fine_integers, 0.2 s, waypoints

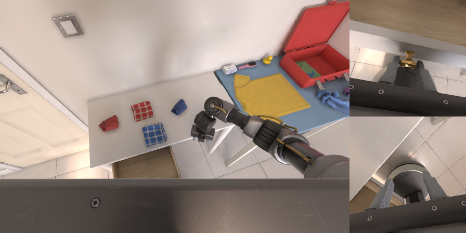R 426 -144 832, -2 -6 -100, -25 -97 6, 60. L 148 123 684, 59 19 -79, 30 -95 0, 34. Base. Head 0 60. Camera 117 0 1622, 50 0 -87, 0 -100 0
42572,-14397,83222,30533,-3852,-182,5986,14790,12313,68445,-28435,-4327,-9853,3419,0,0,0,-4,10463

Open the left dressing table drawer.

42574,-14396,83215,30534,-3850,-191,5986,14750,12319,68441,-28512,-4289,-9797,2819,3,2,0,2,10461
